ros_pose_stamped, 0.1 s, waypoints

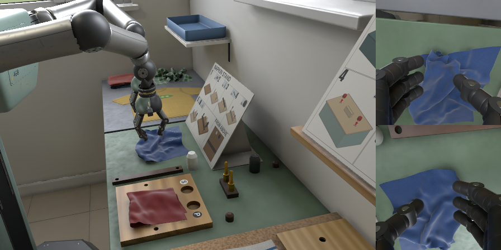R 510 41 116, 0 1 -100, -98 -20 0, 38, tips 0 -29 145, 23 27 146, 0 27 147, -23 27 146. L 467 271 117, 0 -1 -100, 98 21 0, 38, tips 0 29 145, 23 -27 146, 0 -27 146, -23 -27 146. Base. Camera 635 -1060 662, 0 90 -43, 100 -3 -6
right_pose: {position: {x: 0.5101, y: 0.0406, z: 0.1164}, orientation: {x: -0.776, y: 0.631, z: 0.001, w: 0.003}}
right_gripper: {position: 0.0376}
right_thumb: {thumb_x: 0.0000, thumb_y: -0.0286, thumb_z: 0.1449}
right_index: {index_x: 0.0230, index_y: 0.0269, index_z: 0.1463}
right_middle: {middle_x: 0.0000, middle_y: 0.0267, middle_z: 0.1467}
right_ring: {ring_x: -0.0230, ring_y: 0.0273, ring_z: 0.1464}
left_pose: {position: {x: 0.4672, y: 0.2707, z: 0.1168}, orientation: {x: 0.629, y: 0.778, z: -0.001, w: 0.004}}
left_gripper: {position: 0.0382}
left_thumb: {thumb_x: 0.0000, thumb_y: 0.0288, thumb_z: 0.1448}
left_index: {index_x: 0.0230, index_y: -0.0271, index_z: 0.1464}
left_middle: {middle_x: 0.0000, middle_y: -0.0271, middle_z: 0.1464}
left_ring: {ring_x: -0.0230, ring_y: -0.0272, ring_z: 0.1462}
base: {forward: 0.0000, left: 0.0000, turn_left: 0.000}

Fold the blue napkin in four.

right_pose: {position: {x: 0.5228, y: 0.0486, z: 0.1065}, orientation: {x: -0.777, y: 0.630, z: 0.001, w: 0.003}}
right_gripper: {position: 0.0373}
right_thumb: {thumb_x: 0.0000, thumb_y: -0.0287, thumb_z: 0.1449}
right_index: {index_x: 0.0230, index_y: 0.0269, index_z: 0.1462}
right_middle: {middle_x: 0.0000, middle_y: 0.0265, middle_z: 0.1466}
right_ring: {ring_x: -0.0230, ring_y: 0.0274, ring_z: 0.1464}
left_pose: {position: {x: 0.4818, y: 0.2720, z: 0.1071}, orientation: {x: 0.632, y: 0.775, z: 0.000, w: 0.006}}
left_thumb: {thumb_x: 0.0000, thumb_y: 0.0286, thumb_z: 0.1447}
left_index: {index_x: 0.0230, index_y: -0.0268, index_z: 0.1461}
left_middle: {middle_x: 0.0000, middle_y: -0.0267, middle_z: 0.1460}
left_ring: {ring_x: -0.0230, ring_y: -0.0273, ring_z: 0.1461}
base: {forward: -0.0005, left: 0.0005, turn_left: 0.000}
